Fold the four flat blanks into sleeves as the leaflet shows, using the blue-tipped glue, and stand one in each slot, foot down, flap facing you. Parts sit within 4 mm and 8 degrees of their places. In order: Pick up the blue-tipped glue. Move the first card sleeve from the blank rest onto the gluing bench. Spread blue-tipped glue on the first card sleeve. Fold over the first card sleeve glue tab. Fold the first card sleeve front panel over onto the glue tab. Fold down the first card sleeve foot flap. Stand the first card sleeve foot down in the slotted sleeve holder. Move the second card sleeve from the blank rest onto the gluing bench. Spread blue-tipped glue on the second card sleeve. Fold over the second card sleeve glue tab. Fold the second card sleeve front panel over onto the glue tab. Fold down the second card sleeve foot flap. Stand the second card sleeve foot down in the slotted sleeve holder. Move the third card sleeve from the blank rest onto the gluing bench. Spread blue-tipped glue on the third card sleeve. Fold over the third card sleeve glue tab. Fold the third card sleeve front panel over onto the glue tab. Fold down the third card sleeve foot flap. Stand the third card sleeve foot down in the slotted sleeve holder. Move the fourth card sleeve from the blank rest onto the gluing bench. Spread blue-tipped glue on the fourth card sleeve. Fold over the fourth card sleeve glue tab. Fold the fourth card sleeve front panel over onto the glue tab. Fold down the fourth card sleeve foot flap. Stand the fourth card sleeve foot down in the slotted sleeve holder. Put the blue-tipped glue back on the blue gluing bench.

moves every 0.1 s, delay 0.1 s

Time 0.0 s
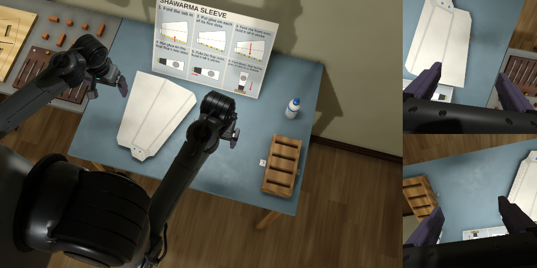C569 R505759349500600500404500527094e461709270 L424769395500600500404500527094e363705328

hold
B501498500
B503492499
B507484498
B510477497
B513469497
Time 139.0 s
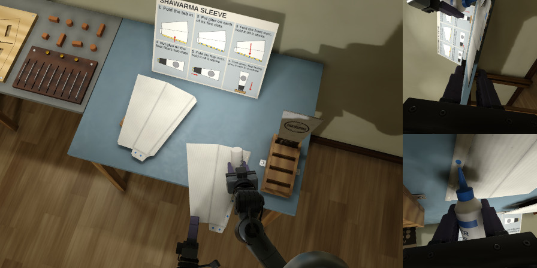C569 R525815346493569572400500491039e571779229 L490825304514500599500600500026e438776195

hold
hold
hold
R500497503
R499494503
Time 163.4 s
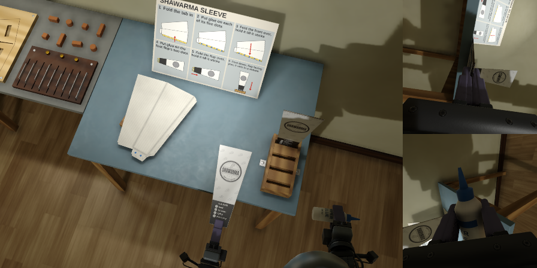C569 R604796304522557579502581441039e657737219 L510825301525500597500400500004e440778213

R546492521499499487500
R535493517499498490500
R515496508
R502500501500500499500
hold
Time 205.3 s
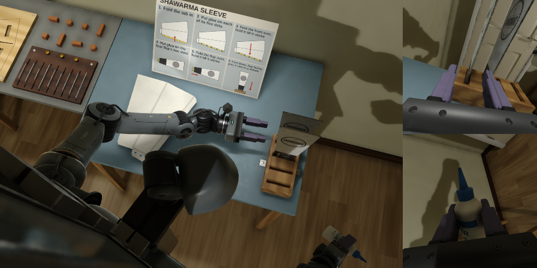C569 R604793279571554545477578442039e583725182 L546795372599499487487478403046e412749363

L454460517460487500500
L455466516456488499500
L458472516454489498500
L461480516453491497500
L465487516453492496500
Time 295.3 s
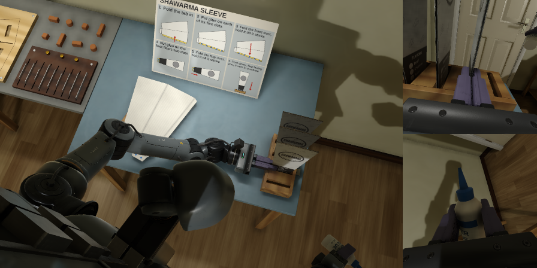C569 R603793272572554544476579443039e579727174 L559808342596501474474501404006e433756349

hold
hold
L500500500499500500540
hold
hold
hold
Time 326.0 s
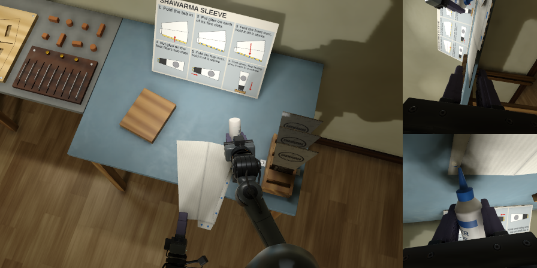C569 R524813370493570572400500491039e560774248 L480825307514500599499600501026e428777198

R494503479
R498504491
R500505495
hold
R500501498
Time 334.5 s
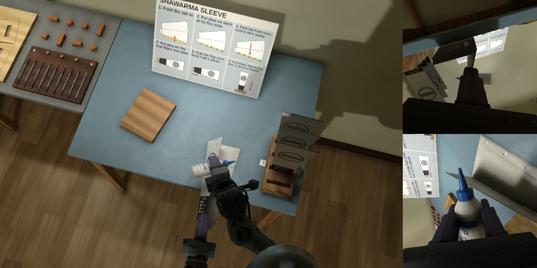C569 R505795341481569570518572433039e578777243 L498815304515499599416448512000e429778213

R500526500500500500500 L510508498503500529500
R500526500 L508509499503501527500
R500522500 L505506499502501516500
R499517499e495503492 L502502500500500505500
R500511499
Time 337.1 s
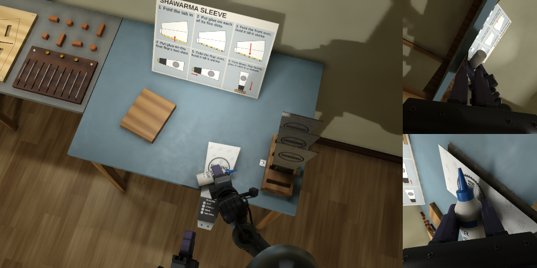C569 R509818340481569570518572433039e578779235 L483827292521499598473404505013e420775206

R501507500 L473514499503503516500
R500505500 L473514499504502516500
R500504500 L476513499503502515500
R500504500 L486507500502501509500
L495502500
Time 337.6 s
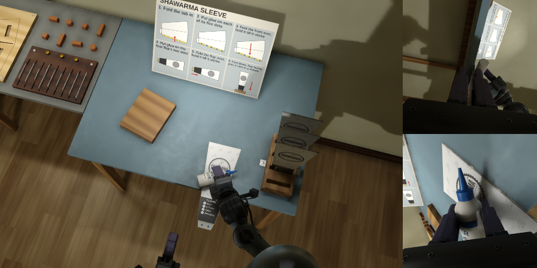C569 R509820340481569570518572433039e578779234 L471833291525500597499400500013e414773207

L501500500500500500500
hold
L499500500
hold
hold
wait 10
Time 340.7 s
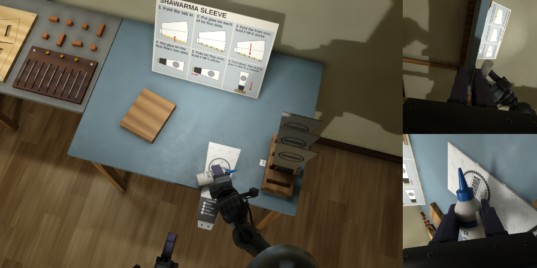C569 R508814339481570569512571431039e577779234 L471833292525500597499400500013e414773207

R487488474492517520500
R483494468489521525500
R481496466488522527500e469502459
R482497466489522526500e468498457
R482497466489522526500
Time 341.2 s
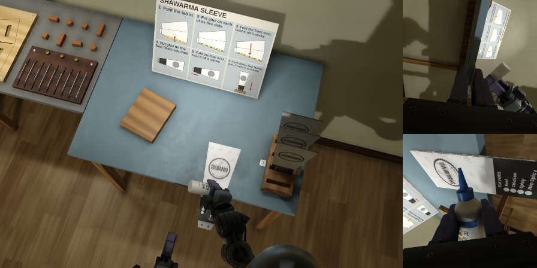C569 R500810324474572564461553424039e567781219 L471833291525500597499400500013e414773207

R482497466489522527500
R481497466489523527500e488494466
R481498466489522526500e501495474
R484507468492515519500e501493472
R488514471495508511500
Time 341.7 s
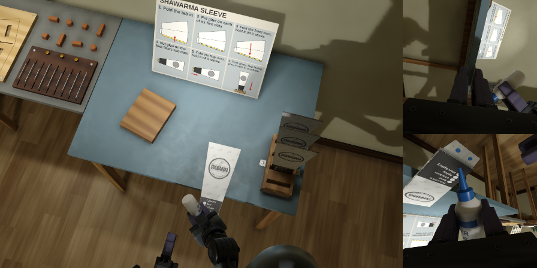C569 R490809305465570562417507444039e557778198 L471833291526500597499400500013e414773207

R493511482498504505500
R497504494
hold
hold
hold
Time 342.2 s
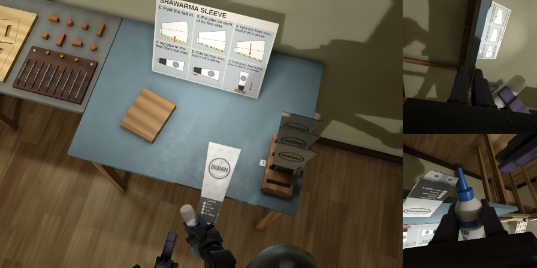C569 R487813299463569562414500449039e556775191 L471833291525500597499400500013e414773207

hold
R500500512e504506514
R499500524500499500500e507509528
R499501530e502507528
R500504526
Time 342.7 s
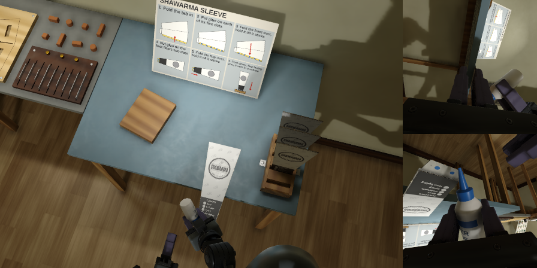C569 R487813305463570561415500448039e558777197 L471833291525500597499400500013e414773207

R500506512
R502505500
R503504497
hold
R500500500
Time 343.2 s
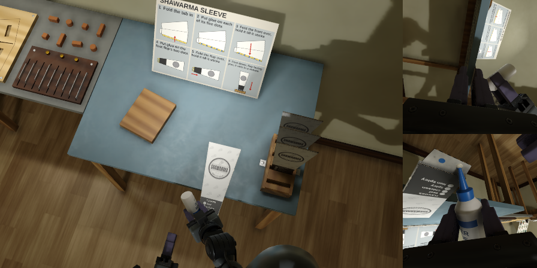C569 R488816310463570561415500448039e557778201 L471833291525500597499400500013e414773207

R499499500
R498497502
R498494504
R505494503
R513496500 L500500500
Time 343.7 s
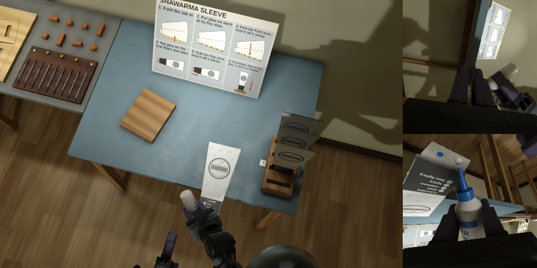C569 R487814311463569561415500448039e557778202 L471833291525500597499400500013e414773207

R514500496
R509502495
R505504496
R503505496
R502504497
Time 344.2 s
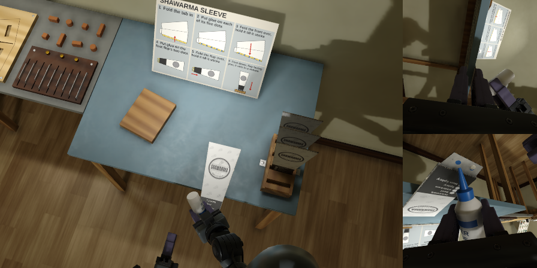C569 R493815309463570561415500448039e560778199 L471833291525500597499400500013e414773207

hold
hold
hold
R498496503
R497494503
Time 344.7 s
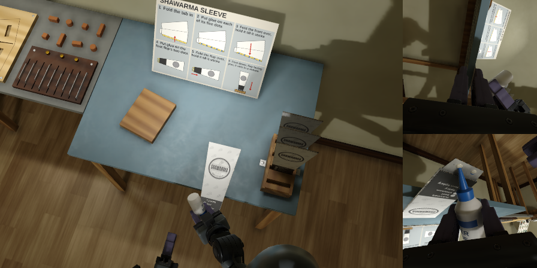C569 R493816308463570561415500448039e561778198 L471833291525500597499400500013e414773207

R493494492
R490496479
R489498472
R490498474
R494498486
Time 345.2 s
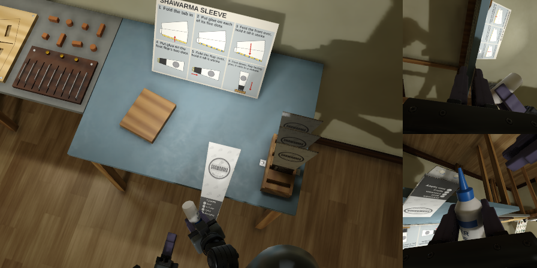C569 R488813299463569561415500448039e561777194 L471833291525500597499400500013e414773207

R498499496
hold
hold
R503490511501497497500 L500500500500500500507
R508482523503494493500 L500500500
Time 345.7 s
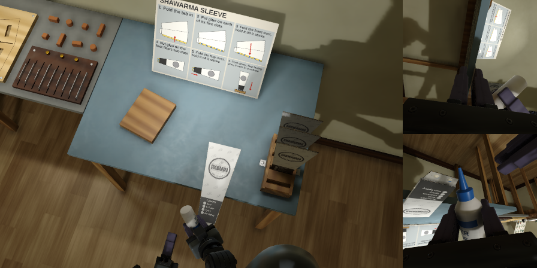C569 R488812299463570561416502447039e561777195 L471833291525500597499400500013e414773207

R512487531507487484500
R515498533511479475500 L503500501
R516504531512476472500 L516500499
R517506530512477472500 L530499499
R517506529512477472500 L536499499
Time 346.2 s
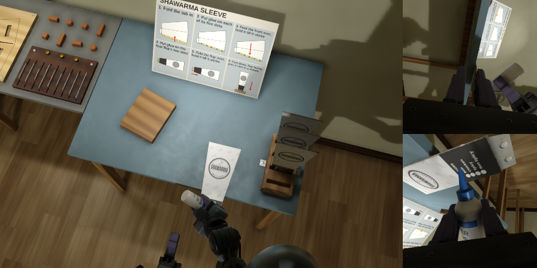C569 R496810316472572563450545426039e572781219 L477833291525500597499400500020e418774207

R516505529512477472500 L536499499
R514505529512477473500 L536499499e522508505
R514506528511478474500 L534499502
R511509522509483480500 L527499510500500501500
R507512514506488487500 L518498517
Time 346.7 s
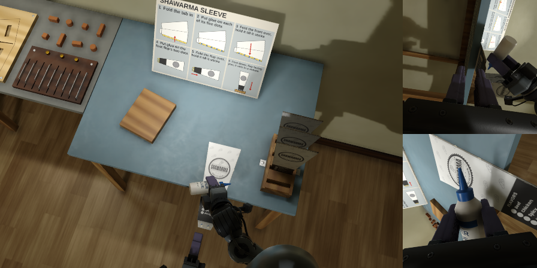C569 R503813331480571568507570429039e582778237 L495833292525500597500400500020e428778209

R503514506503494493500 L508498513
R500514501 L502499504
R499511499 L499497499
R499507499 L499493499
R500504500 L500491500
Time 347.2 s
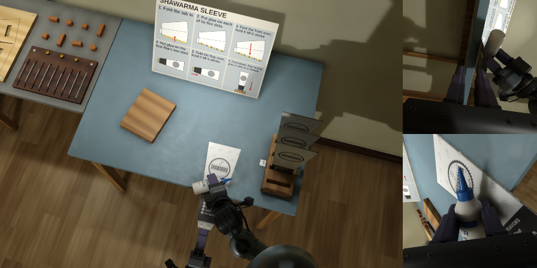C569 R504820333481569569518572433039e585777240 L498831296525500597500400500020e431779212

L500491501
L500492502
L501492504
L502493506
L502494508
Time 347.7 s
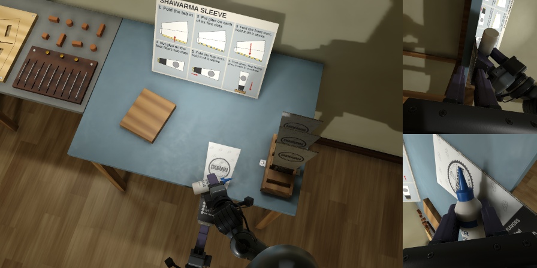C569 R504820333481569569518572433039e585777240 L499827297525500597500400500020e428778212

L502496510
L502498511
L503499511
L503499510
L502500506
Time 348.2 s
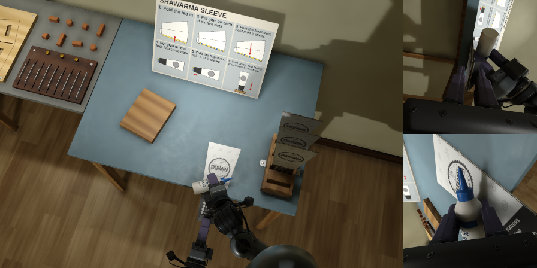C569 R504820333481569569518572433039e585777240 L500825303525500597500400500020e429778215

hold
hold
hold
L500500500
L500500500499500500480
hold
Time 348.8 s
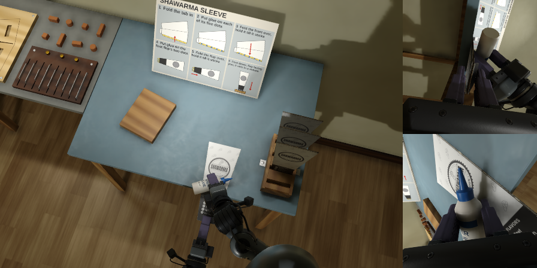C569 R504820333481569569518572433039e585777240 L500825304525500597500400500020e429778216

hold
hold
hold
hold
R500502499
R500493499
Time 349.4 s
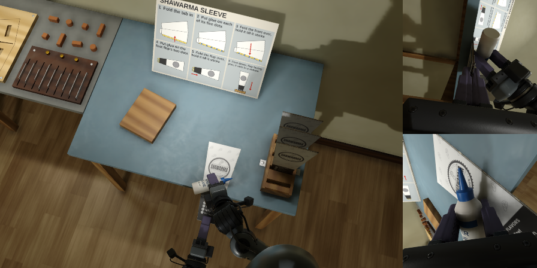C569 R504820333481569569518572433039e585777240 L500825304525500597500400500004e429778216

R500483499500500501500e501500499
R501475499503502504500e504500497
R502473498506504507500
R506470495511506512500
R512465492516508516500
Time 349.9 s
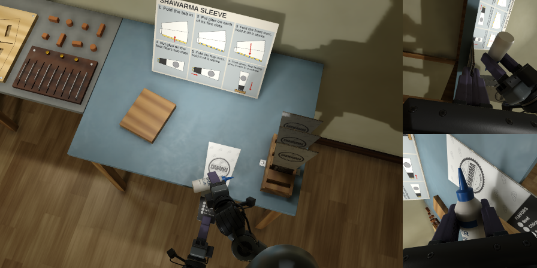C569 R505808333479563575510577437039e589777238 L500825304525500597500400500004e429778216

R520462487518509517500
R527461484517509517500
R533464482516509514500
R537468482515508511500
R540473481512507508500
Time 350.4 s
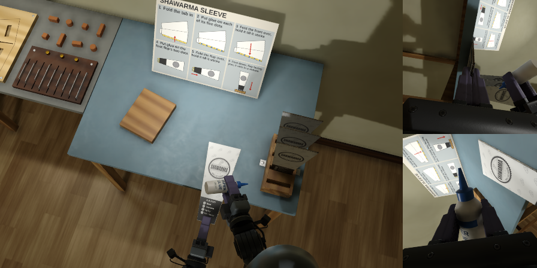C569 R517790325477534591479590462039e599776227 L500825304525500597500400500004e429778216

R543478481510506504500
R546485482507506500500
R549491485503506498500
R550498489500506495500
R551504493497505491500
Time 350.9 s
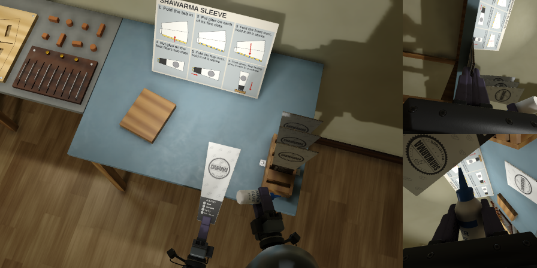C569 R544779315488518598471593479039e621767214 L500825304525500597500400500004e429778216

R551509496494505489500
R551513498491505488500e531474500
R551514500490505487500e529472504
R552514501490505487500e527472504
R552515500489505487500e525471504
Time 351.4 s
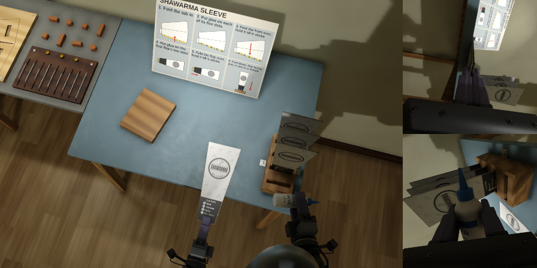C569 R572785313502533594490594468039e638752213 L500825304525500597500400500004e429778216

R552514500488505486500e523470505
R552512500488505486500e521469507
R553510500488506486500e520468508
R553508499488506486500
R549506499489505487500
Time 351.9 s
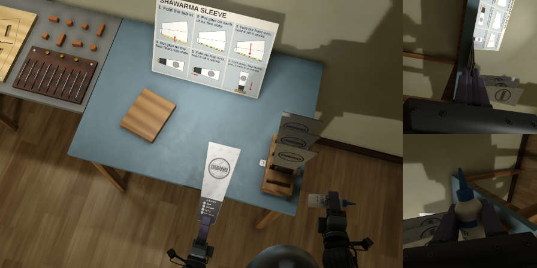C569 R601792313522550584510584447039e650734217 L500825304525500597500400500004e429778216

R530503499493503493500
R510500499
hold
R499500500500500500500
hold
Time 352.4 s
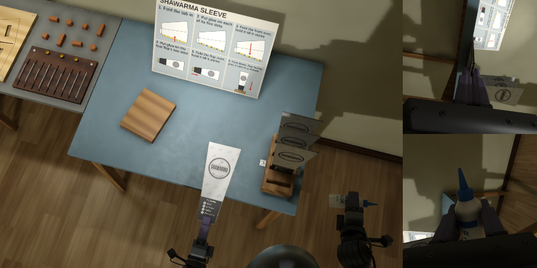C569 R612794312530554578515578440039e652727218 L500825304525500597500400500004e429778216

L500500500500500500500
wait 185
L500500500500500500540
L500500500500500500540
L500500500500500500540
L500500500500500500540
L500500500500500500540
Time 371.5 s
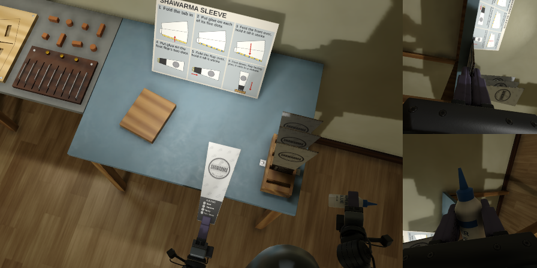C569 R612794313530554578515578440039e652727218 L500825304526500597500400500021e429778216

L500500500500500500539
hold
hold
hold
hold
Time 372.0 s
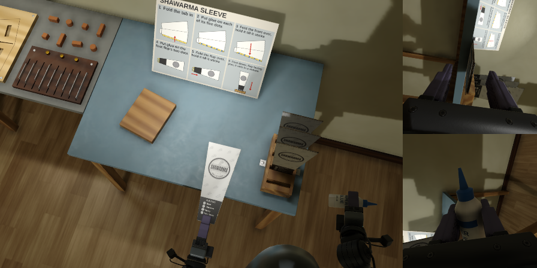C569 R612794313530554578515578440039e652727218 L500825304526500597500400500060e429778216

L500500498500501500500
L495499487499503501500
L488497478497507502500
L483496486494515505500
L481494500491523508500
L480492509491526509500
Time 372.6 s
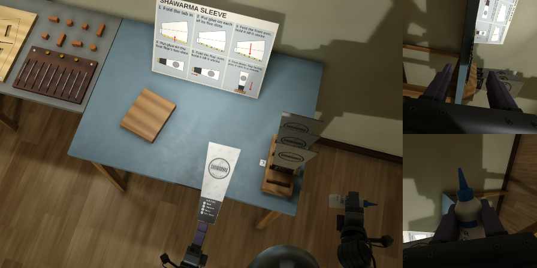C569 R613794312530554578515578440039e652727218 L496824297537506593504400505060e415773216

L482493509491527508500e443452535
L488494507491527507500e455453535
L491495509492527507500
L494496512494528507500
L497496515495529506500
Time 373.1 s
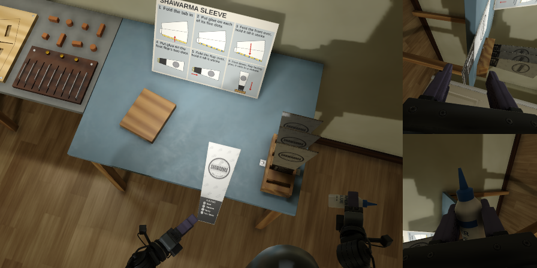C569 R612794313530554578515578440039e652727218 L488820302576529558526405514060e385746236

L502497517495530506500
L506498519496531505500
L509498520497531504500
L510498521498530503500
L510498521498530503500
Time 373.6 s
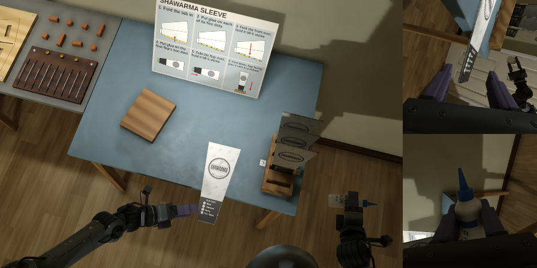C569 R612794313530554578515578440039e652728218 L490819311592539507540408501060e393739261

L509497520498528503500
L506497514499518502500
L503498506
hold
hold
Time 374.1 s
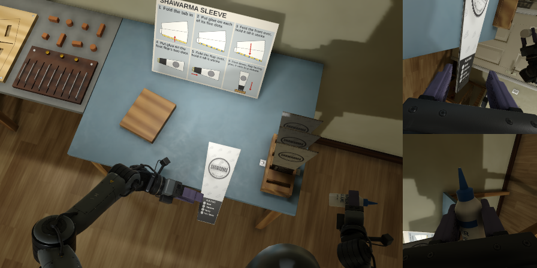C569 R612794313530554578515578440039e652727218 L492819317588542477541409490060e408734277

hold
hold
L501499501
L501499502
hold
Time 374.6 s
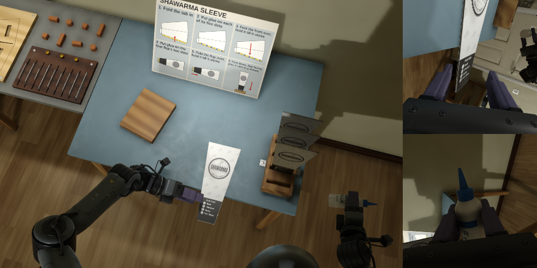C569 R612794313530554578515578440039e652727218 L493818317588542477541409490060e408734277

hold
hold
L501501499500500499500
L509503497499500494500
L516505495498500488500
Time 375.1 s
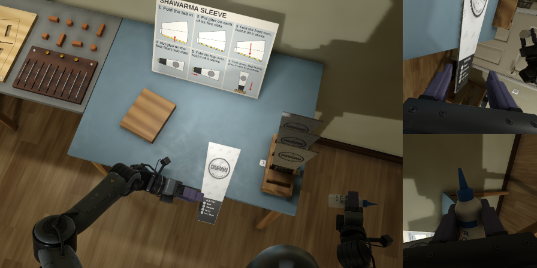C569 R612794313530554578515578440039e652727218 L493818318588540476539409490060e410736277

L518505494497501488500
L515504495498500492500
L508502498
R499500500 L501501500500500499500
hold
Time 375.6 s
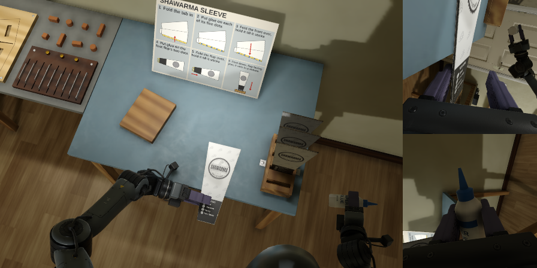C569 R612794313530554578515578440039e652727218 L501820315593526475525404493060e415742276

L500500500
L501500499500500500460
L500500500500500500460
L500500500500500500460
hold
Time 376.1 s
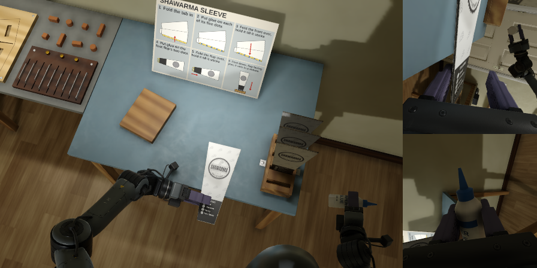C569 R612794313530554578515578440039e652727218 L500820315593526475525403493051e416742276

L500500500500500500460
L500500500500500500470
hold
hold
hold
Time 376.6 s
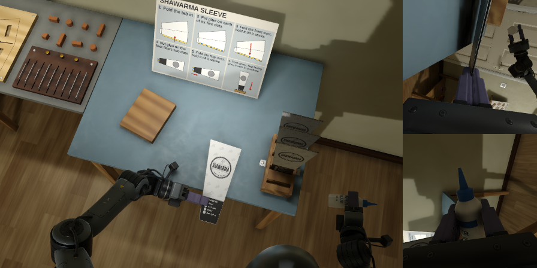C569 R612794313530554578515578440039e652727218 L500820315593526475525403493002e416742276

hold
hold
hold
L499501499
L498501499
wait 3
L502493502511498499500
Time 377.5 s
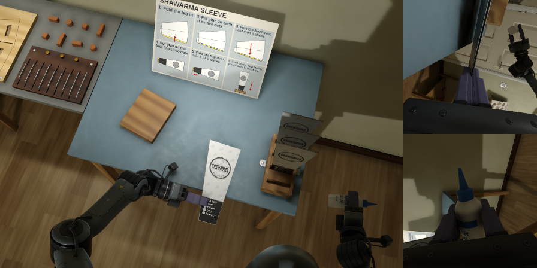C569 R612794313530554578515578440039e652727218 L500821315593526475525403493002e415743276

L504486503522496499500
L503483504525495499500
L504483505525495498500
L505483504525496497500
L505482504525496497500
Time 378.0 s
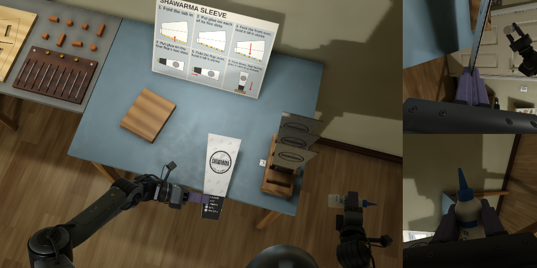C569 R612794313530554578515578440039e652727218 L502813317595530493525413457002e401739269

L504482504525495498500e484494489
L503482504526495498500
L504482504526495498500
L504482504525495498500
L504481504525496498500
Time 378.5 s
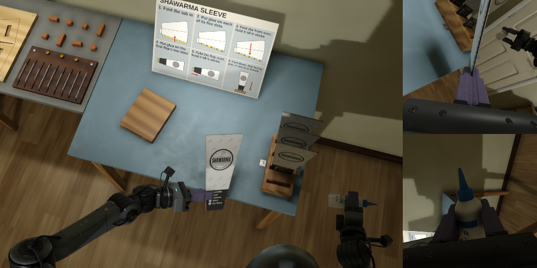C569 R612794313530554578515578440039e652727218 L504803319596525516527443423002e394737263

L504481503525496498500
L504481503525495497500
L504481503525495497500
L504480503525496498500
L504481502524496498500
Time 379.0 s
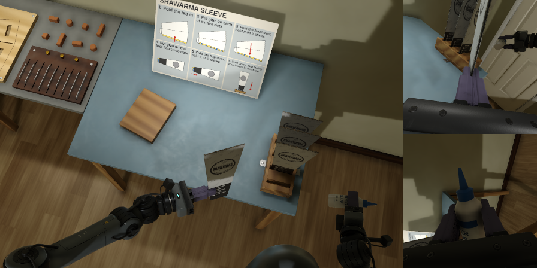C569 R612794312530554578515578440039e652727218 L506792321594509532533484407002e393739259

L502489502515497499500
hold
hold
L500500500
B500501499
B502505493
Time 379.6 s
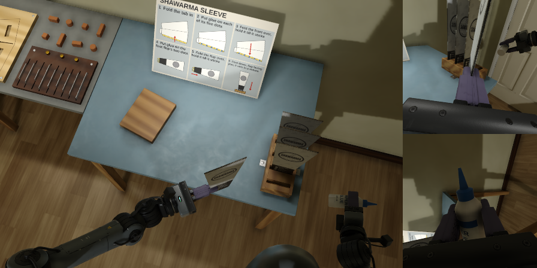C569 R612794313530554578515578440039e652727218 L507788322593502536536500407002e393740259

B504513482
B507522469
B511530457
B514537447
B516542438
